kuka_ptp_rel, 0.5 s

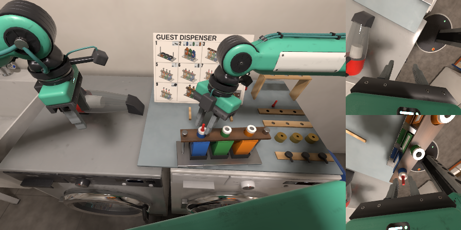R joints 101 55 -94 132 109 -78 -43, 392 -160 188, -13 25 -96, -88 -48 0, 28. L joints 103 45 -84 124 -74 97 -8, 443 159 251, 0 0 -100, -100 -3 0, 54. Torso joints 632. Base. Camera 131 -16 569, 64 -13 -76, -20 -98 0

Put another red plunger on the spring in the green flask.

R: PTP_REL {A1 3.65, A2 2.84, A3 2.02, A4 -3.76, A5 3.20, A6 -5.28, A7 4.07}
L: PTP_REL {A1 0.01, A2 -0.05, A3 0.00, A4 -0.03, A5 0.01, A6 0.01, A7 0.02}
